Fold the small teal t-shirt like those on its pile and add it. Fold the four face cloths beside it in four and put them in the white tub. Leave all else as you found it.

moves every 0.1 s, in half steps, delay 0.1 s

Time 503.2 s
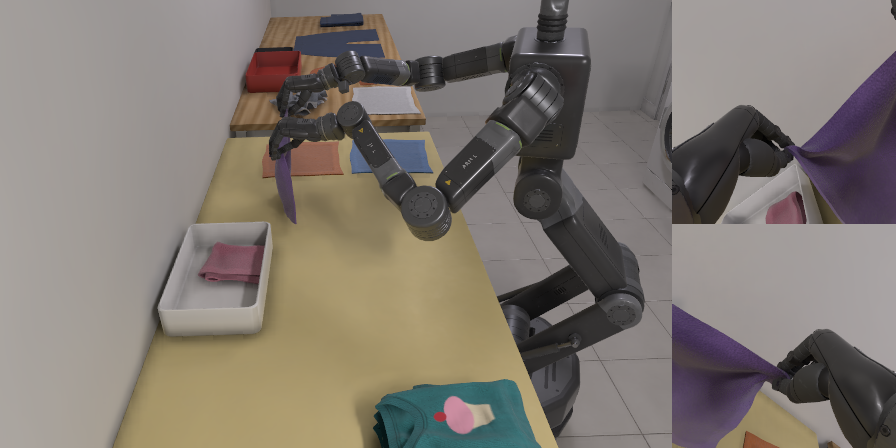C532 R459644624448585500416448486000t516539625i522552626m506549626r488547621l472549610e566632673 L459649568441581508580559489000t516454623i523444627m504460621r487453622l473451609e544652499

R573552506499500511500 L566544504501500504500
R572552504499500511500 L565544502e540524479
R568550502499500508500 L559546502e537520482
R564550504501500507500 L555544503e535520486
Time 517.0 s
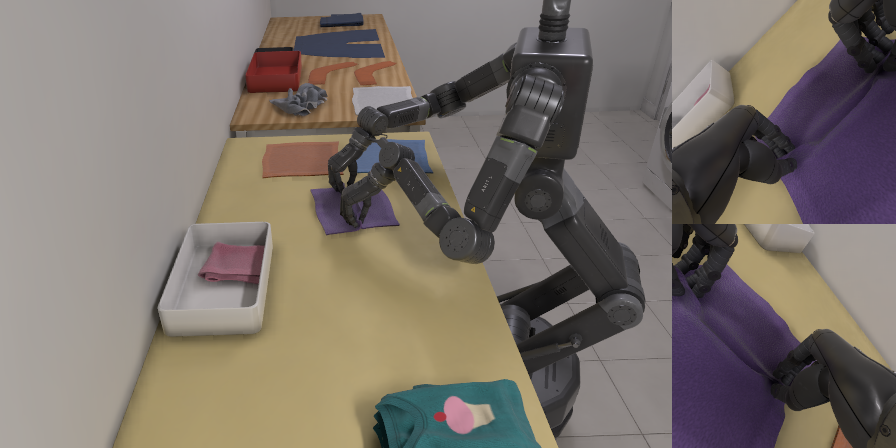C532 R499703618500600499410500457004t515532625i521551626m504550626r487547622l472550609e582655677 L507703576499600500600501495004t515467625i522447626m504447626r487452621l472451609e568676507

Rt505541479i498478489m501489494 Lt502472490i498512494m500506496
Rt505539480 Lt505460482i498519491m500510495
Lt505458479i498521489m501511494
Ri498477489
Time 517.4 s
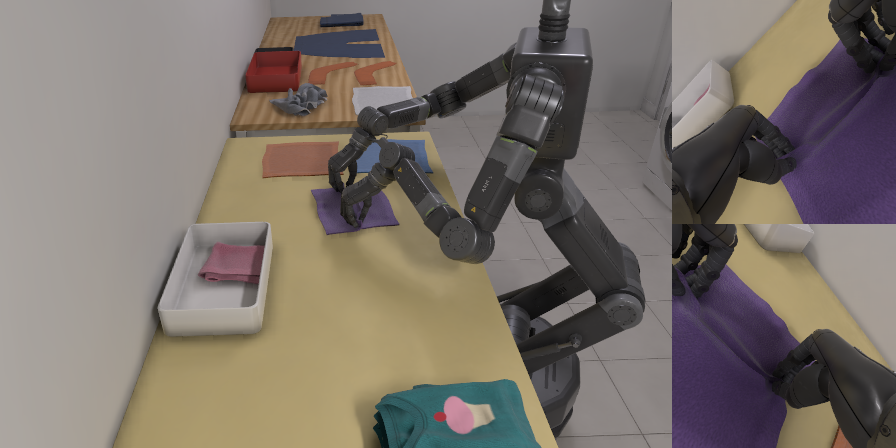C532 R499703618500600499410499457000t515536625i521552626m504550625r487547622l472549610e582655677 L508703576499600500600501495002t515464625i520448626m504447626r487453622l472452609e568676507

R501510507t506539480i498476489
Rm501489494 L500508497
hold
Rm501489494
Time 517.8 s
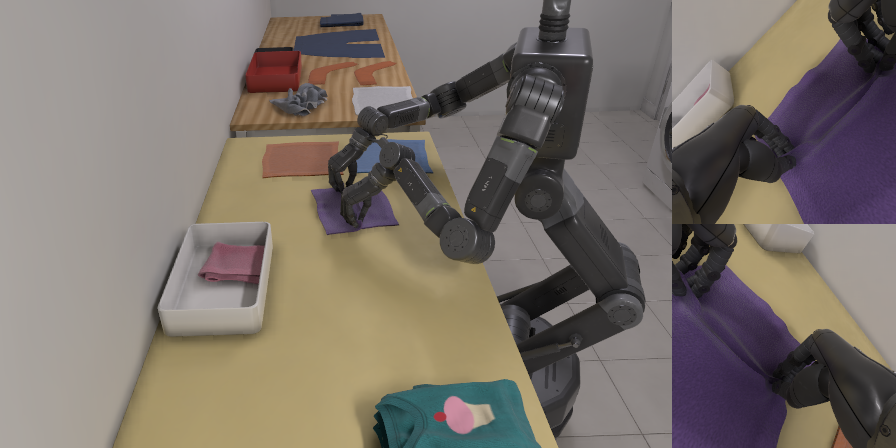C532 R499703618500600499410499457000t515535625i521551626m504550625r487547622l472549610e582655677 L508703576499600500600501495001t515463625i521447626m505446626r487453622l472452609e568676507

hold
Rt506540479
Ri497476488
R501506507 L500504497
R501496507503500500500 L499494498
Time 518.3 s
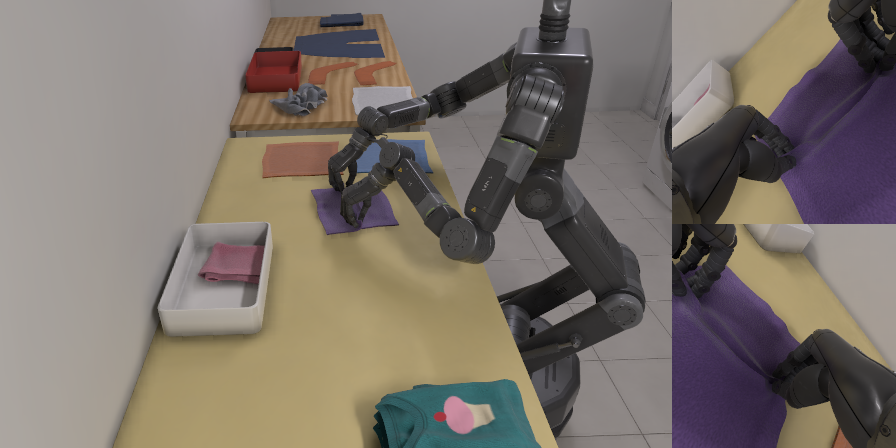C532 R499703618500600499410499457000t515535625i521551626m502549625r487547622l472549610e582655677 L508703576499600500600501495001t515463625i521447626m505446626r487453622l472452609e568676507

R501482507501500502500 L497482497498500501500
R501468507 L497466500
R498456507501502504500 L497456500498500504500
R500452506501502504500 L498452501
